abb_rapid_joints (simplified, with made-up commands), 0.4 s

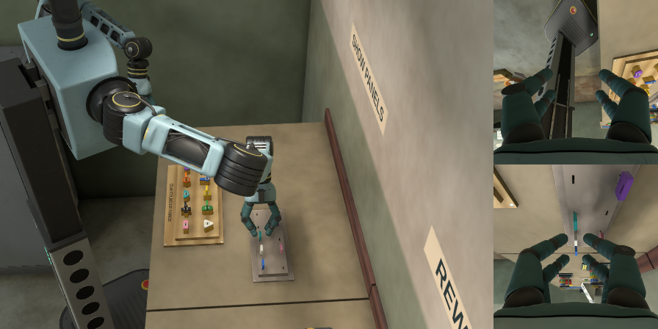R joints 79 61 -116 109 -112 86 -96, 341 -363 85, -23 -41 -88, 88 -48 0, 20, tips 18 -18 131, 19 18 131, -19 18 131, -19 -18 131. L joints 61 78 -97 136 -94 65 9, 230 188 134, -30 -31 -90, 72 -70 0, 64, tips 18 40 131, 19 -40 131, -19 -40 131, -19 40 131. Torso joints 851. Base. Camera -209 -1192 1255, 38 62 -68, 85 -53 -1
T_ROB_R: MoveAbsJ [79.0,61.0,-116.3,108.9,-112.0,86.2,-95.7], v10, fine, tool0;
T_ROB_R: g_MoveTo 20.5;
T_ROB_R: Set_thumb [18.1,-18.3,131.0];
T_ROB_R: Set_index [18.6,18.3,130.5];
T_ROB_R: Set_middle [-18.6,18.1,130.5];
T_ROB_R: Set_ring [-18.6,-18.0,130.9];
T_ROB_L: MoveAbsJ [61.5,77.7,-96.7,135.7,-93.9,64.7,9.2], v10, fine, tool0;
T_ROB_L: g_MoveTo 64.4;
T_ROB_L: Set_thumb [18.1,40.2,130.9];
T_ROB_L: Set_index [18.6,-40.4,131.3];
T_ROB_L: Set_middle [-18.6,-40.0,131.4];
T_ROB_L: Set_ring [-18.6,40.2,131.1];
Set_torso [851.1];
Set_base [0.0,0.0,0.0];

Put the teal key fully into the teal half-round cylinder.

T_ROB_R: MoveAbsJ [78.7,60.8,-116.4,108.6,-112.6,85.9,-95.6], v10, fine, tool0;
T_ROB_R: g_MoveTo 20.9;
T_ROB_R: Set_index [18.6,18.2,130.6];
T_ROB_R: Set_middle [-18.6,17.8,130.6];
T_ROB_R: Set_ring [-18.6,-17.7,130.9];
T_ROB_L: g_MoveTo 64.7;
T_ROB_L: Set_thumb [18.1,40.4,130.9];
T_ROB_L: Set_index [18.6,-40.1,131.5];
T_ROB_L: Set_middle [-18.6,-39.8,131.6];
T_ROB_L: Set_ring [-18.6,40.6,131.1];
